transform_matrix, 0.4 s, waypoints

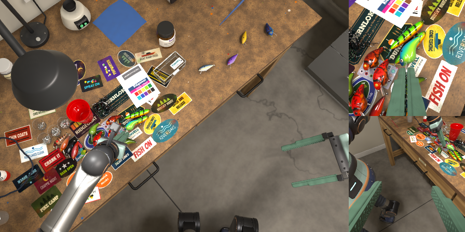R 376 -65 288, -24 79 -56, 97 20 -13, 80. L 462 401 61, 51 -12 -85, -23 -97 0, 1. Camera 292 219 982, 26 2 -97, 8 -100 0
right matrix: -0.008 0.970 -0.243 0.376 0.575 0.203 0.793 -0.065 0.818 -0.134 -0.559 0.288; gripper: 0.080
left matrix: 0.830 -0.231 0.507 0.462 -0.198 -0.973 -0.120 0.401 0.521 -0.001 -0.854 0.061; gripper: 0.001

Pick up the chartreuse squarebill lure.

right matrix: -0.007 0.970 -0.243 0.376 0.574 0.203 0.793 -0.065 0.818 -0.134 -0.559 0.288
left matrix: 0.670 -0.618 0.412 0.496 -0.527 -0.786 -0.324 0.328 0.524 0.000 -0.852 0.059; gripper: 0.000
